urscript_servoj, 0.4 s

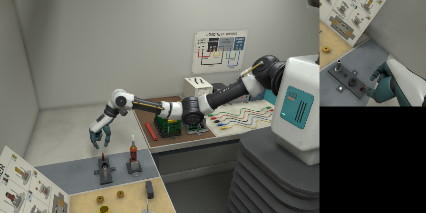R joints 40 30 64 40 -73 -17, 600 -440 96, -1 10 -99, 100 10 0, 9, tips 15 29 124, 15 64 126, 7 43 74, -10 40 66, -22 39 59. Torso joints 420. Base. Camera 679 419 705, -33 -83 -45, -93 36 3
servoj([0.6964, 0.5162, 1.1236, 0.6914, -1.2711, -0.2920])
rq_move(230)
set_thumb([0.015, 0.029, 0.124])
set_index([0.015, 0.064, 0.126])
set_middle([0.007, 0.043, 0.074])
set_ring([-0.010, 0.040, 0.066])
set_little([-0.022, 0.039, 0.059])
set_torso([0.420])
set_base([0.000, 0.000, 0.0000])

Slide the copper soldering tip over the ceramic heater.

servoj([0.6907, 0.5134, 1.1083, 0.6909, -1.2479, -0.3026])
rq_move(229)
set_thumb([0.015, 0.029, 0.125])
set_little([-0.021, 0.039, 0.059])
set_base([0.000, 0.000, -0.0001])
